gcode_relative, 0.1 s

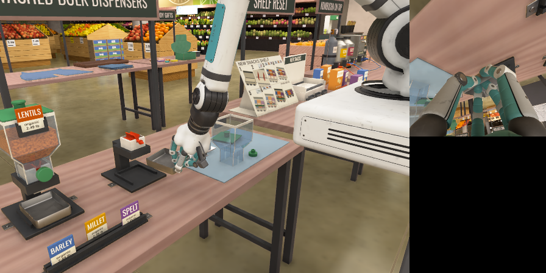R 522 182 95, 49 -3 -87, 86 17 48, 3, tips 0 -4 143, 21 -8 147, 7 10 150, -7 10 149, -21 -9 147. Base. Camera -86 694 480, 66 -66 -36, -71 -71 -1

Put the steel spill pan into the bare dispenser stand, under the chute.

G91 G1 X-4.0 Y11.9 Z-11.4 A1.8 B-0.2 C-1.0 S0.0
